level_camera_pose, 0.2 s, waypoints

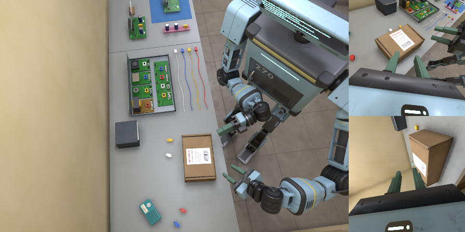R 168 1067 390, -89 26 -37, 28 96 1, 30. L 190 1043 206, -56 57 60, 74 0 68, 40. Base. Camera 1222, -4 91 41, 100 4 0
R542767347411526463528596501030 L548761302444557560574500568040 B500500500

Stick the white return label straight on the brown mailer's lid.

L548760301444557560574500568040
